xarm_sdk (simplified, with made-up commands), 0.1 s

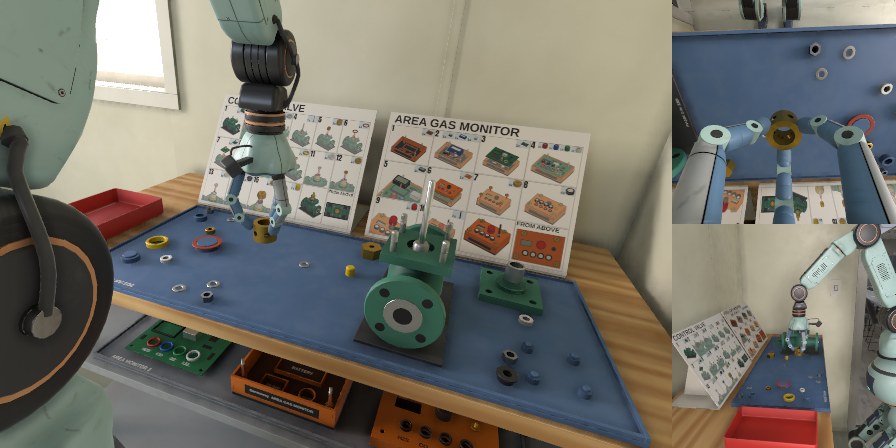R 391 57 979, 0 1 -100, 50 87 1, 33, tips 0 -25 146, 22 13 146, -20 12 146. Base. Camera -106 -242 1238, 86 30 -41, 36 -93 6
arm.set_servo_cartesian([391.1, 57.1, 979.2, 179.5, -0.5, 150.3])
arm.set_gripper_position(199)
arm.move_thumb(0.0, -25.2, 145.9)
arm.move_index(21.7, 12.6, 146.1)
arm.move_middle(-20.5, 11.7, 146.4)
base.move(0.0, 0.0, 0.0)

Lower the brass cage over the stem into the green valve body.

arm.set_servo_cartesian([393.8, 15.1, 1010.3, 179.9, -0.5, 150.3])
arm.set_gripper_position(109)
arm.move_thumb(0.0, -10.4, 139.9)
arm.move_index(1.2, 2.5, 136.2)
arm.move_middle(-0.4, 0.0, 135.9)
base.move(0.0, 0.1, 0.0)
